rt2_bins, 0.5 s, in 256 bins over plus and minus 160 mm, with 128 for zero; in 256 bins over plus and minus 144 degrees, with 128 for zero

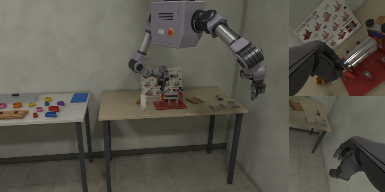R 321 -386 312, 0 0 -100, 94 34 0, 36, tips 15 21 125, 23 72 126, 5 72 125, -11 40 66, -27 38 59. L 274 408 164, -1 0 -100, -60 -80 1, 18, tips 15 -30 124, 22 -63 125, 5 -63 125, -11 -41 60, -27 -37 55. Base. Camera -1059 -1083 822, 57 75 -34, 80 -60 0

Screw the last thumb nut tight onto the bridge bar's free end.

0 128 128 128 128 128 128 160 128 128 128 128 128 128 128 128 128 128 128 128 128 128 128 127 128 128 128 128 81 247 128 128 128 128 128 128 128 128 128 128 127 126 128 127 127 128 128 128
